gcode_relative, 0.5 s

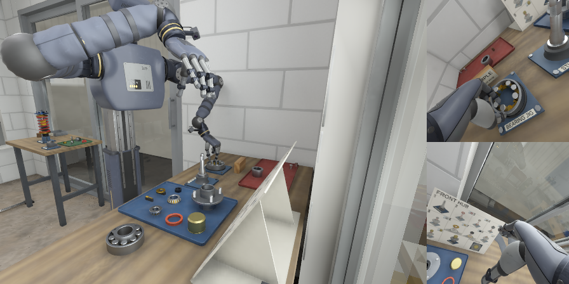R 567 -101 419, 0 0 -100, 100 0 0, 96, tips 15 -12 123, 21 106 124, 4 106 125, -13 107 122, -28 104 102. L 223 357 54, 0 0 -100, -97 -24 0, 11, tips 15 -28 125, 15 -65 126, 7 -44 67, -10 -41 60, -21 -41 54. Base. Camera 965 -471 426, -65 72 -24, 74 67 2

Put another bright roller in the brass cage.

T2 G91 G1 X46.4 Y38.0 Z56.1 A0.0 B0.0 C3.4 S14.0
T2 M100 (middle) 0.0 1.1 3.5
T2 M100 (ring) 0.1 1.6 2.7
T2 M100 (little) -0.2 0.1 1.4
